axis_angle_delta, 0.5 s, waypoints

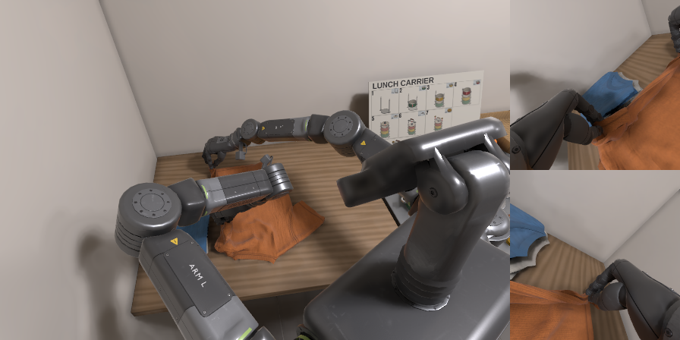R 746 -44 51, 23 22 -95, 69 65 32, 0, tips 13 40 125, 23 45 124, 6 52 126, -10 43 56, -22 42 51. L 482 62 99, 13 15 -98, -64 -75 -20, 0, tips 13 -36 125, 25 -47 125, 7 -50 126, -10 -43 56, -22 -41 51. Base. Camera 13 264 764, 60 -40 -69, -59 -80 -4

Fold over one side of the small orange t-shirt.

right position: 0.9 1.5 -0.3; rotation: 0.52 -0.74 -0.42 2.1; thumb: 0.9 4.6 -2.8; index: -0.6 -1.7 -1.0; middle: -0.3 -2.2 -1.4; ring: 0.0 0.0 0.0; little: 0.0 0.0 0.1
left position: 1.6 3.4 -0.8; rotation: 0.68 -0.61 -0.40 3.9; thumb: 0.4 -2.3 -0.9; index: -0.4 0.8 -0.3; middle: -0.2 1.2 -0.7; ring: 0.0 0.0 0.0; little: 0.0 0.0 0.0
base: 0.0 0.0 0.0
